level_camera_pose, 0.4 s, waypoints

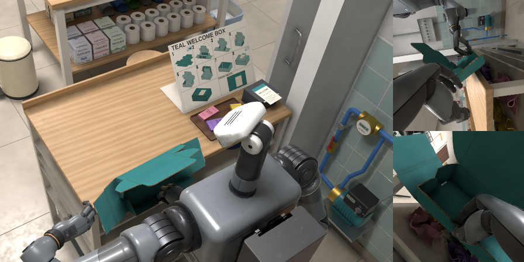R 20 1366 930, -42 75 50, -61 -65 46, 0, tips 17 40 123, 24 55 124, 6 52 124, -13 48 120. L -253 1283 789, -14 47 87, -94 22 -27, 45, tips 17 -16 124, 26 -77 125, 6 -78 125, -15 -78 121. Base. Camera 1357, 8 73 68, 99 -10 0
R505841482458575550439435546000t500500500i500500500m500500500r500500500 L437821447486547587406522473045t500500500i500500500m500500500r500500500 B500500500

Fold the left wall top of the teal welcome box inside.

R505842483458576550439436546000t504535481i498478488m500490495r500498499 L437821448486547587406522473045
